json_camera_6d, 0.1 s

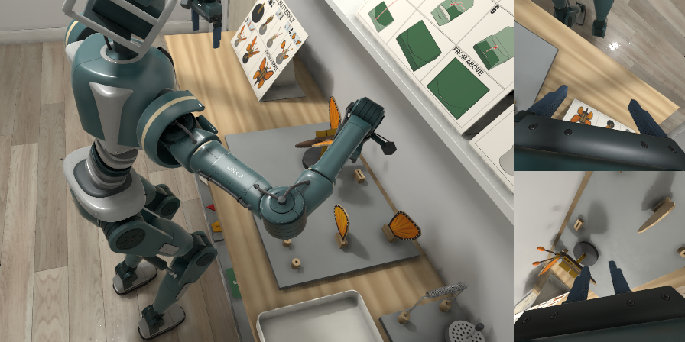R 233 -46 1138, -4 38 93, -35 86 -37, 34. L -163 -435 1373, -10 68 73, -61 -62 50, 110. Base. Camera 1003, 10 -68 -73
{"right": {"position": [0.233, -0.046, 1.138], "rotation": [0.938, 0.334, -0.095, -0.345, 0.864, -0.368], "gripper": 0.034}, "left": {"position": [-0.163, -0.435, 1.373], "rotation": [-0.790, 0.395, -0.469, -0.606, -0.623, 0.495], "gripper": 0.110}, "base": [0.000, 0.000, 0.000]}

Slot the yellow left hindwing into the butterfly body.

{"right": {"position": [0.238, -0.021, 1.117], "rotation": [0.839, 0.453, -0.301, -0.544, 0.686, -0.483], "gripper": 0.034}, "left": {"position": [-0.163, -0.435, 1.373], "rotation": [-0.789, 0.395, -0.470, -0.606, -0.623, 0.495], "gripper": 0.110}, "base": [0.000, 0.000, 0.000]}
